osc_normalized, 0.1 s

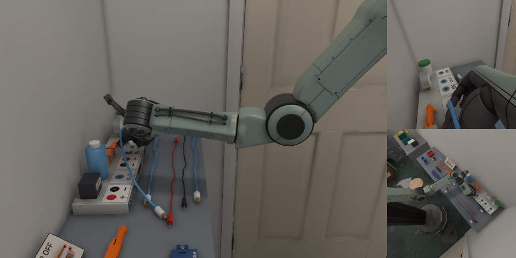R 776 135 64, 68 3 -73, 4 -100 0, 0, tips 22 42 129, 25 66 131, 8 53 89, -13 48 79. Base. Camera 106 768 467, 51 -77 -37, -84 -55 0

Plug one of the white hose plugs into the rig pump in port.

[0.000, 0.000, 0.000, 0.000, 0.000, 0.000, 1.00, -0.001, 0.009, 0.001, 0.006, -0.013, -0.005, 0.000, 0.000, 0.000, 0.000, 0.000, 0.000, 0.000, 0.000, 0.000]
